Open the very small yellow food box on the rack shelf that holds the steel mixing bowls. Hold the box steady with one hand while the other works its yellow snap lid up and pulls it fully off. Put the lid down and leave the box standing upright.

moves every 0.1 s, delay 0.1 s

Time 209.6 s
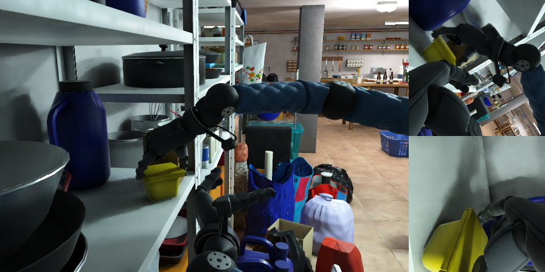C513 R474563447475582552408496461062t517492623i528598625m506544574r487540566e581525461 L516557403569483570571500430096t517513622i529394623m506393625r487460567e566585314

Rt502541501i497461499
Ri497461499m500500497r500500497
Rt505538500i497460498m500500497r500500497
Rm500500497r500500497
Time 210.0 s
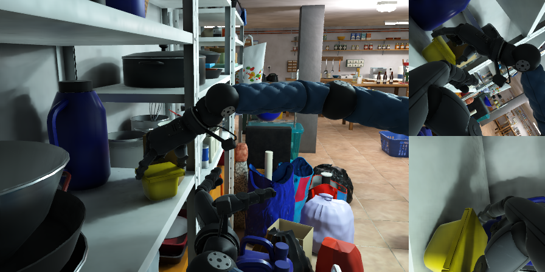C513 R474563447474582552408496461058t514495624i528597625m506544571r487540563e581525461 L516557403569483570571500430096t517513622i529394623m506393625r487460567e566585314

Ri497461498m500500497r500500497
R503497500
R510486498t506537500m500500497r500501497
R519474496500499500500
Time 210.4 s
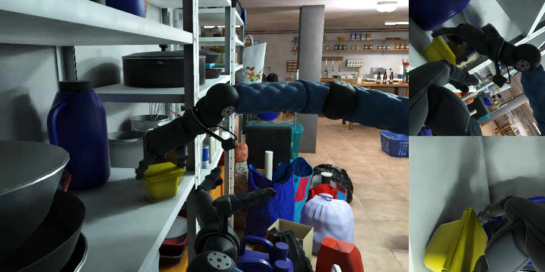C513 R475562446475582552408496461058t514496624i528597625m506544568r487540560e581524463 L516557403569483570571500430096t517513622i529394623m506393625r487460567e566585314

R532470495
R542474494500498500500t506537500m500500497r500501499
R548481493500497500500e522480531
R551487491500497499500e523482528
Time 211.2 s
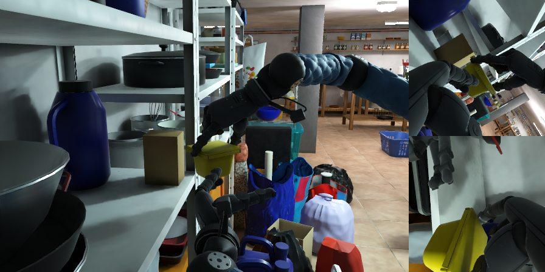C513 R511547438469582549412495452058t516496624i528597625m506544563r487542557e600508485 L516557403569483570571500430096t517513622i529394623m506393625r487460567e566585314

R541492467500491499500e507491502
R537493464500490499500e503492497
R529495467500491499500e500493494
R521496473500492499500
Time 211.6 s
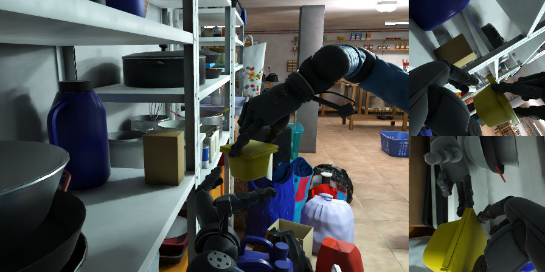C513 R527544424462582544420495440058t516496624i528597625m506544563r487542557e602504485 L516557403569483570571500430096t517513622i529394623m506393625r487460567e566585314

R512497484
R505498494
hold
hold
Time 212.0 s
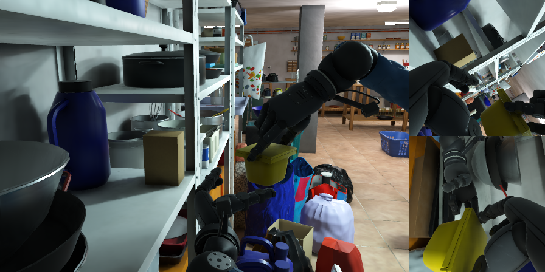C513 R531543418461582542423496436058t516496624i528597625m506544563r487542557e602503484 L516557403569483570571500430096t517513622i529394623m506393625r487460567e566585314

hold
hold
hold
R500498499
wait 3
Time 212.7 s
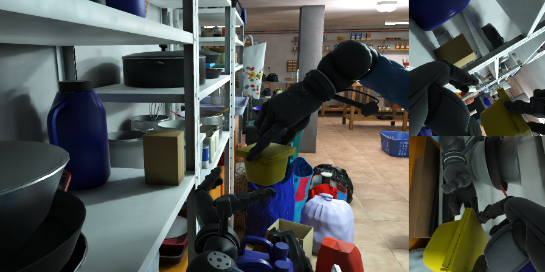C513 R531543418461582542423496436058t516496624i528597625m506544563r487542557e602503484 L516557403569483570571500430096t517513622i529394623m506393625r487460567e566585314

L510496510
Rt506537500i496460498m500501500r500501499 L519494520
L523494524e502505504
L522494522t500497501i500502501m500503500
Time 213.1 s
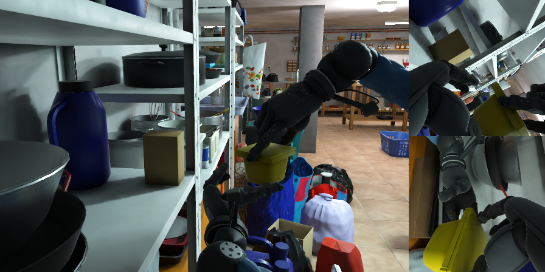C513 R531543418461582542423496436059t517495624i528597625m506545563r486543556e602503484 L524555411569483570571500430096t517513622i529394624m506393625r487460567e567587315

L519494518t500495501i500504501m500505500
L515495514t500495501m500505500
L509497507t500498501i500503501
Lt500499500m500502500
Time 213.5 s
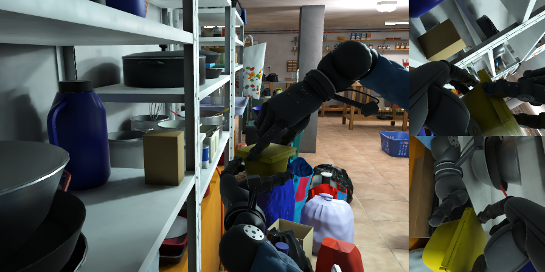C513 R531543418461582542423496436059t518495624i528597625m506545563r486543556e602503484 L529554416569483570571500430094t517508623i529398625m506398625r487460567e568588316

hold
Lt500495500i500502500m500503500
Lt500493500i500504499m500505500
Li500503499m500505500
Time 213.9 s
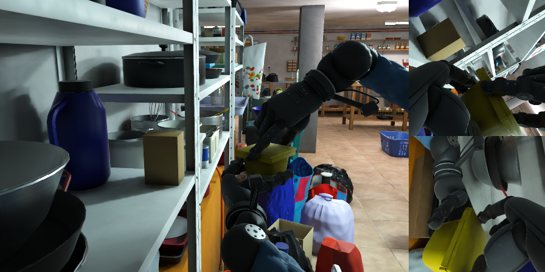C513 R531543418461582542423496436059t518495624i528597625m506545563r486543556e602503484 L528554416569483570571500430085t517503623i528402625m506401624r487460567e568588316

Lt500494500i500503499m500505500
Lt500493500i499506500m500505500
Lt500493500i499506500m500505500
Lt500493500i499507500m500505500
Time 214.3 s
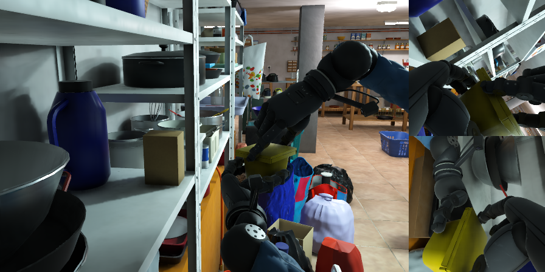C513 R531543418461582542423496436059t518495624i528597625m506545563r486543556e602503484 L528554416569483570571500430071t517495623i528408624m506408624r487460567e568588316

Rt503537500 Lt499494500i499506500m500505500
Lt499495500i499506500m500505500
Lt500495500i499506500m500505500
Lt500500501i500501500m500505500
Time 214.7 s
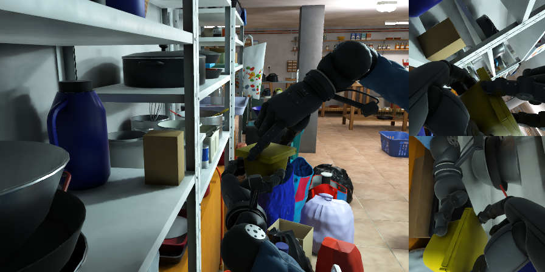C513 R531543418461582542423496436059t517496624i528597625m506545563r486543556e602503484 L528554416569483570571500430061t517491623i527413624m506414625r487460567e568588316

Lt500501500m500505500
Lt500493500i500504501m500502500
Lt501478498i499511500m500507499r500500497
Lt502465494i499518499m500514497
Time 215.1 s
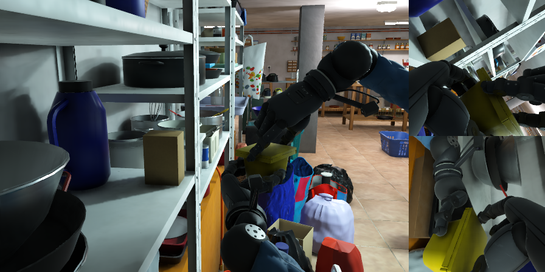C513 R531543418461582542423496436059t516495624i528597625m506545563r486543556e602503484 L528554416569483570571500430059t516490624i527414625m506416625r487460566e568588316

Lt503463492i499519498m500516496r500500497
Li498520498m500517496r500500497
Li498521498m500518496r500500497
Lr500500497
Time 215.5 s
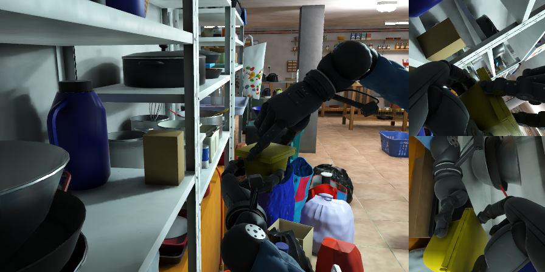C513 R531543418461582542423496436059t516495624i528597625m506545563r486543556e602503484 L528554416569483570571500430057t516488624i527414625m506416625r487460562e568588316

Lr500500497
hold
Lt505464491r500499497
hold
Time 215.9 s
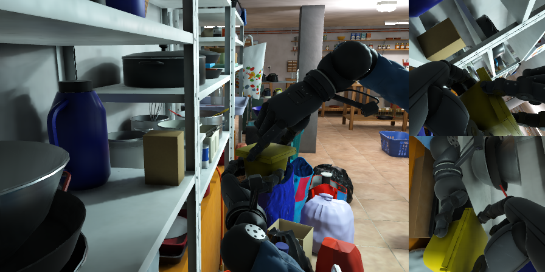C513 R531543418461582542423496436059t516496624i528597625m506545563r486543556e602503484 L528554416569483570571500430057t516488624i527414625m506416625r487459558e568588316

hold
Lr500499499
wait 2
R502495500
R502492500t505536500
R501490499
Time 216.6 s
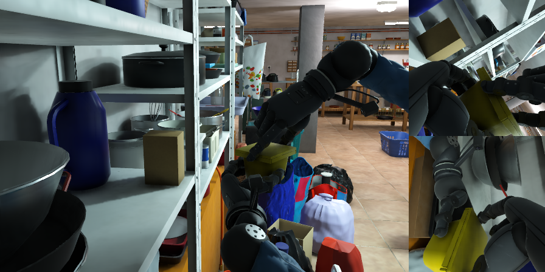C513 R531542418461582542423496436059t517496624i528597625m506545563r486543556e602503484 L529553416569483570571500430057t517488624i527414625m506416625r487458557e568588316

R501488499
R502485499 L500502499
R502486499
R501482499
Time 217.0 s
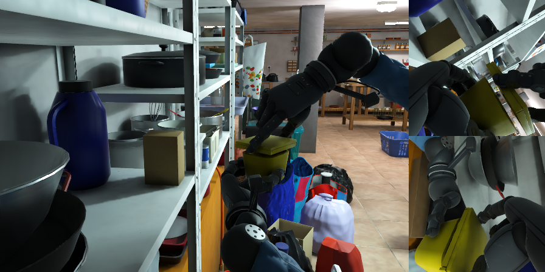C513 R531537418461582542423496436059t517495624i528597625m506545563r486543556e603501483 L528554416569483570571500430057t517488624i527414625m506416625r487458557e568588316

R501481500
R501487500
hold
hold
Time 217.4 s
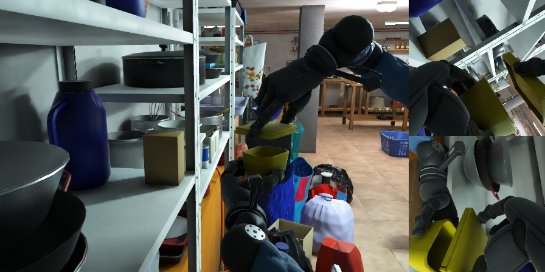C513 R531532418461582542423496436059t517495624i528597625m506545563r486543556e603500482 L528554416569483570571500430057t517488624i527414625m506416625r487458557e568588316

hold
R484499500500498501500e494502495 L511507498
R466499499500497501500e486506488 L521516496
R454501499500496500500e480511483 L524522495
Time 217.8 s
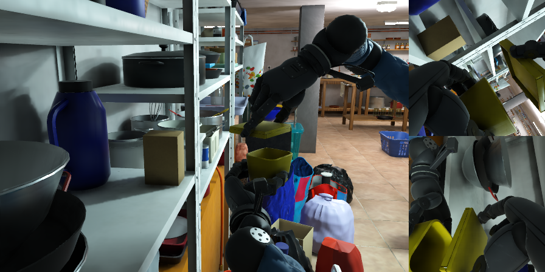C513 R523532418460582541424495435059t517495624i528597625m506545563r486543556e601501480 L533558415569483570572500430057t517488624i527414625m506416625r487458557e571592313

R449503499500496500500 L525521495
R449510499500496501500 L524519496
R452519499500496501500 L521516497
R456528500500496501500 L513509498
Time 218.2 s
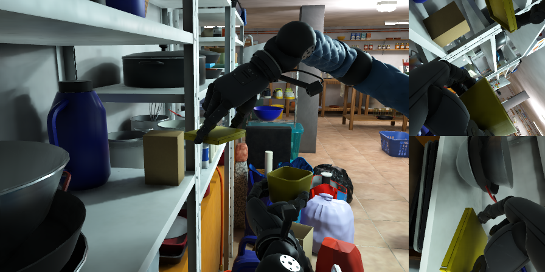C513 R500537418458582539428496430059t517495624i528597625m506545563r486543556e591508471 L542567414569483571572500430057t517488624i527414625m506416625r487458557e577600308

R460533500500496501500e480525481 L505502499500501500500t502464491m500517496r500499499
R462536500500496501500i496459497
R462537499500496501500
R462538499500496501500
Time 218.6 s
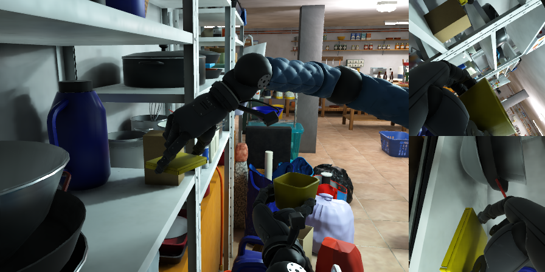C513 R482553418456582536433496426059t517495624i528597625m506545563r486543556e582520462 L543568413569483570571500430057t515489623i527415625m506416625r486457556e578600308

R464537499500496501500
R471538500
R479537502 Lt505464492
R489529502
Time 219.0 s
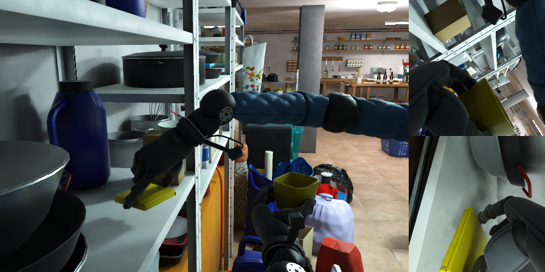C513 R468571418455582534435496424059t517495624i528597625m506545563r486543556e577534447 L543568413569483570571500430057t515489623i527415625m506416625r486457556e578600308

R497519501t503527502i497469500
R501509500t501509501i499490501
Rt500499500i500501500
Rt500499500i500501500
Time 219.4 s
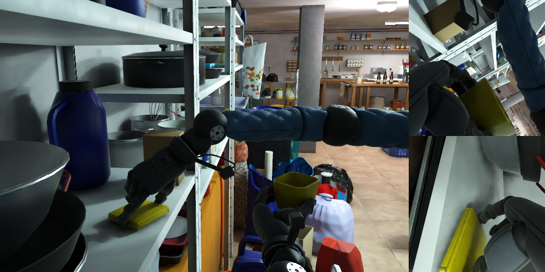C513 R467575418454582534435496424061t517493623i528598625m506545563r486543556e576537445 L543568413569483570571500430057t515489624i527415625m506416625r486457556e578600308

Rt500499500i500502500
Rt500499500i500502500
Rt500496499i500504499m500500502r500499502
Rt501495499i501506499m500499506r500499505 Lt506464492
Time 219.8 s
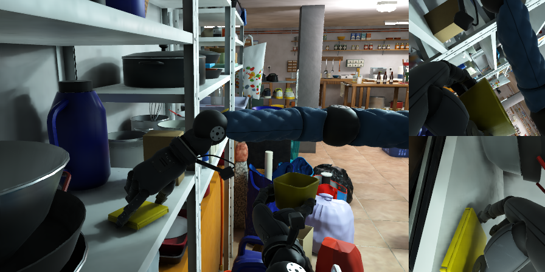C513 R467575418454582534435496424067t517490622i529602624m506545564r487542557e576537445 L543568413569483570571500430057t516489624i527415625m506416625r486457556e578600308

Ri500504499m500498507r500499505
Rt500499500m500499507r500499505
Rm500500505r500499505
Rm500501504r500499505
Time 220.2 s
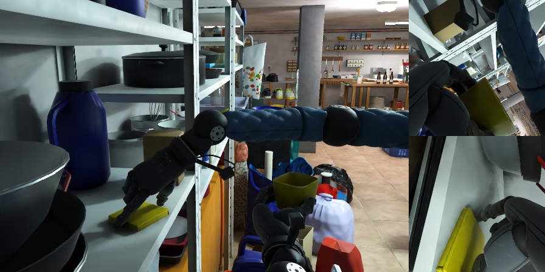C513 R467575418454582534435496424071t517487622i529606623m506543572r487541563e576537445 L543568413569483570571500430057t517489624i527415625m506417624r486457556e578600308

hold
hold
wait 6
R505499501
hold
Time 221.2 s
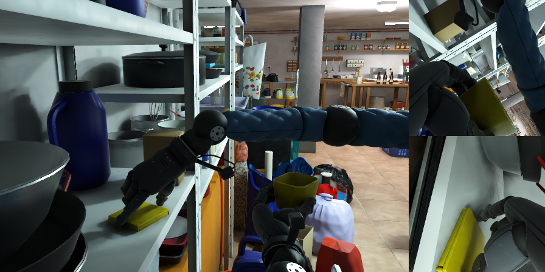C513 R467575418454582535435496424070t517488622i529606623m506544574r487541566e576537446 L543568413569483570571500430057t517489624i527415625m506417624r486457556e578600308

R504498501
hold
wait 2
Lt503464492m500516497
hold
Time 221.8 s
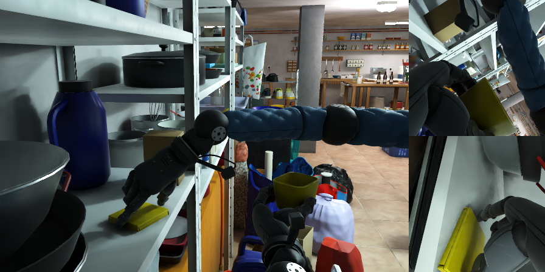C513 R467575418454582535435496424070t517488622i529606623m506544574r487541566e576537447 L543568413569483570571500430057t517489624i527415625m506417624r486457556e578600308

hold
R510483497
R519468494e505478519
R529467496500501501500e509472531
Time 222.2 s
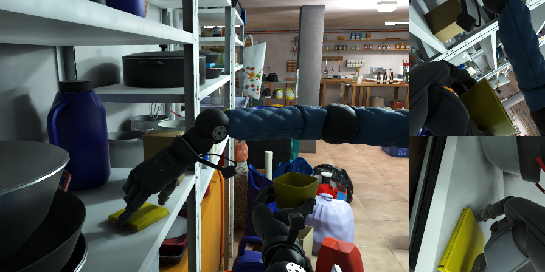C513 R469570417454582534435496424070t517488622i529606624m506544574r487541566e577532452 L543568413569483570571500430057t516489624i527415625m506416625r486457556e578600308

R537476499500503500500e512474533
R542480501500504499500
R548481500500504499500
R553482499500504499500
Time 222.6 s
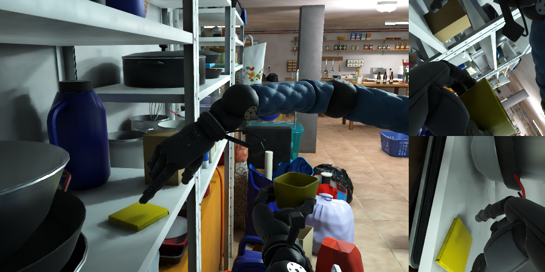C513 R485560417455582537432496427071t517488622i529606624m506544574r487541566e584520468 L543568413569483570571500430057t516489624i527415625m506416625r486457556e578600308

R554483497500504500500e519477524
R554483495500505500500
R554482495500505499500
R553482495500504499500
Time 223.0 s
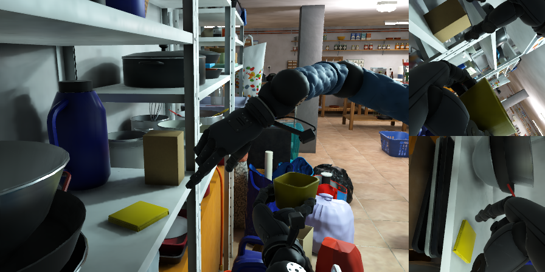C513 R512552415457581540427495432071t517488622i529606624m506544574r487541566e593511478 L543568413569483570571500430057t516489624i527415625m506416625r486457556e578600308

R554485495500504499500e516483510
R555489495500504499500e516483508
R555494496e515486508
R551498497500501499500e513490508
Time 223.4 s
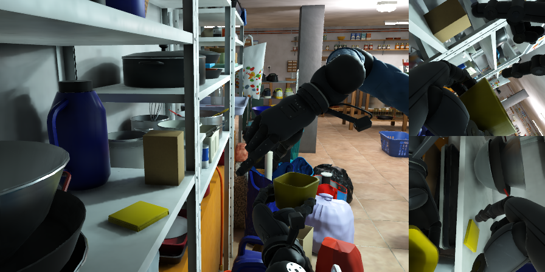C513 R535548413459581542424495435071t517488622i529606624m506544574r487541566e601504482 L543568413569483570571500430057t516489624i527415625m506416625r486457556e578600308

R543502498500501499500e509494506
R530503498e505497503
R515501498e502498500
hold
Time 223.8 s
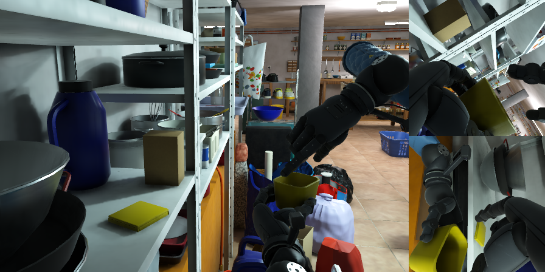C513 R548549413460582542423495436071t517488622i529606624m506544574r487541566e604501484 L543568413569483570571500430057t516489624i527415625m506416625r486457556e578600308

hold
hold
hold
R500499499
R499499498
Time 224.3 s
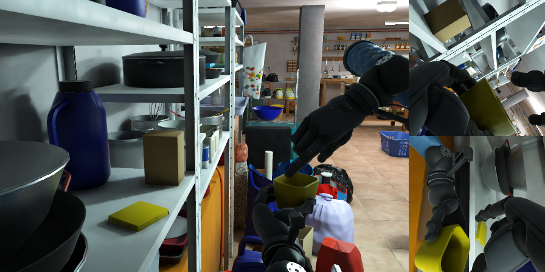C513 R548549413460582542423495436071t517488622i529606624m506544574r487541566e604501484 L543568413569483570571500430057t516489624i527415625m506416625r486457556e578600308

Lt505464492
hold
hold
hold
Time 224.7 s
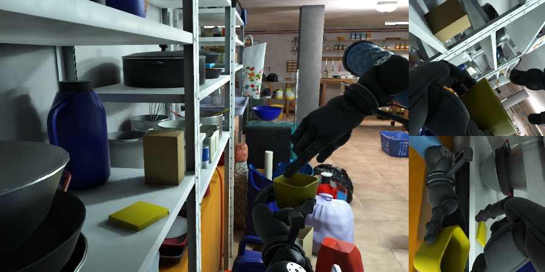C513 R548549412460582542423496436071t517488622i529606624m506544574r487541566e604501484 L543568413569483570571500430057t517489624i527415625m506416625r486457556e578600308

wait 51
R498511503500499500500
R495522506
R494524507
R495519506
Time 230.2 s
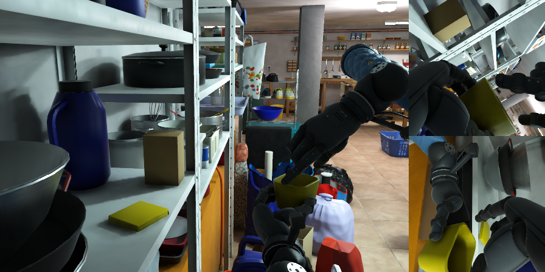C513 R546555414460582542424496435071t517488622i529606624m506544574r487541566e602506486 L543568413569483570571500430057t517489624i527415625m506416625r486457556e578600308

R498511503
hold
hold
Rt500503501i499492502 Lt503464491i499520497
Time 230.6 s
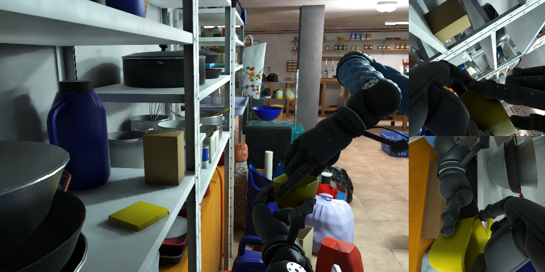C513 R545560415460582541424496435070t517488622i529605624m506544574r487541566e601508487 L543568413569483570571500430057t517489624i527415625m506416625r486457556e578600308

Rt500505502i499490502
Ri499492501
Rt500504501i500496500
Rt500506500i500497499
Ri500496500
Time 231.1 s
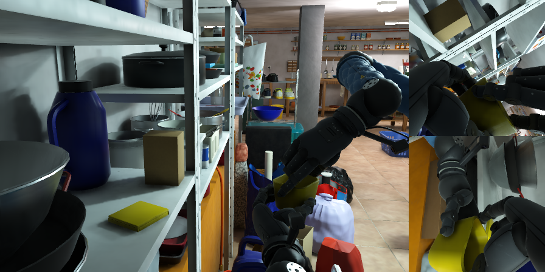C513 R545560415460582541424496435058t517494624i528594625m506544574r487541566e601508487 L543568413569483570571500430057t516489623i527415624m506416625r486457556e578600308

Rt500504500i500495500
Rt500505500i500494500
Rt500505500i500499500
Rt499500500i500499500
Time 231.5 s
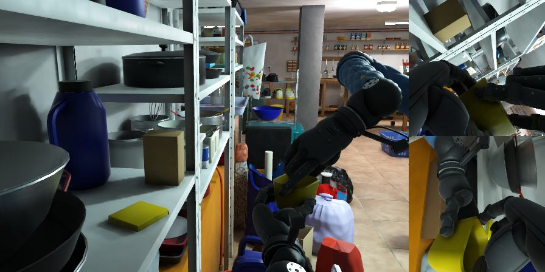C513 R545560415460582541424496435051t517500624i528591625m506544574r487541566e601508486 L543568413569483570571500430057t516489623i527415624m506416625r486457556e578600308

Rt500512501i499486500m500500499r500500499
Rt501526500i498472498m500500497r500500497
Rt502538497i497462494
Rm500500497r500500497 Lt505464492
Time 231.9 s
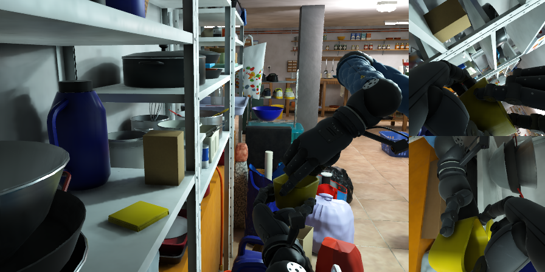C513 R545560415460582541424495436048t515502624i527589625m506544572r487541564e601508486 L543568413569483570571500430057t516489623i527415624m506416625r486457556e578600308

Rt504537496i497462493m500500497r500500497
Rm500500497
R501498500500499500500m500500497r500500497
hold
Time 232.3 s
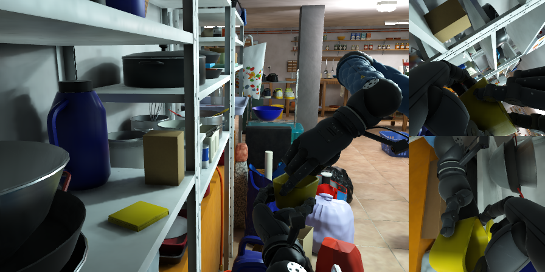C513 R545560415460582541424495435047t515503624i527589625m506544568r487541561e601508487 L543568413569483570571500430057t516489623i527415624m506416625r486457556e578600308

Rt505536496i497463493m500500497r500501497 L501499499500500500500
hold
hold
Rm500501497r500501498
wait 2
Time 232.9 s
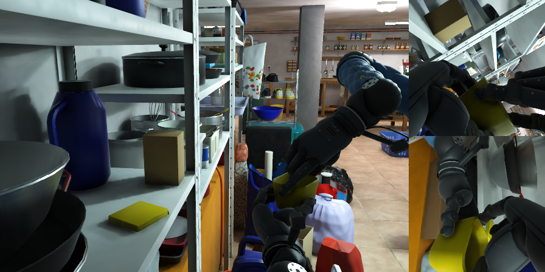C513 R545560415460582541424495435048t516503624i527589625m506545563r486542557e601508487 L543568413569483570571500430057t517489624i527415624m506416625r486457556e578600308

R501498500 Lt502481498i499510500m500508499
Lt501500500i500501500m500501500
Lt500501500i500499500m500499500
Lt500501500i500499500m500498500
Lt499501500i500498500m500498500
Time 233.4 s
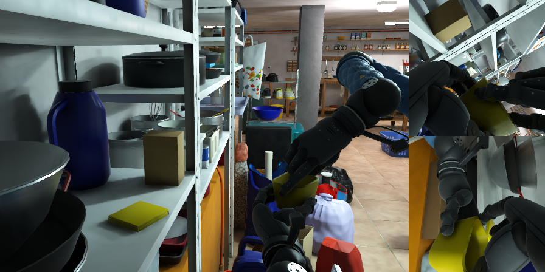C513 R545560416460582541424495435048t516503624i527589625m506545563r486542556e601508487 L543568413569483570571500430062t517491624i527412624m506414625r486457556e578600308

Lt500502500i500498500m500498500
Lt500509500i501492500m500492500r500502504
Rt506536496i497462493 Lt500513500i501488500m500488500r500503506
Lt500510500i501491500r500502507
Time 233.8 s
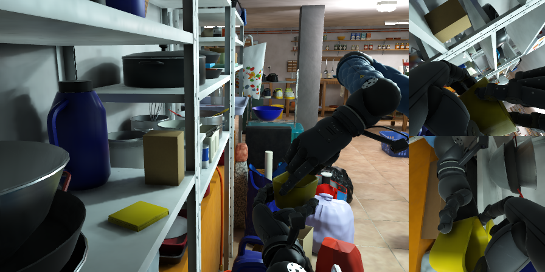C513 R545560416460582541424495435048t515503624i527589625m506545563r486542556e601508487 L543568413569483570571500430078t517499624i528404625m506406625r487459559e578600308

Lt500504500i500498500m500496500r500501506
R504498502 L497499496t500504500i500497500m500496500r500500505
R508495507 L490501488t500504500
R510493510 L484503481i500499500
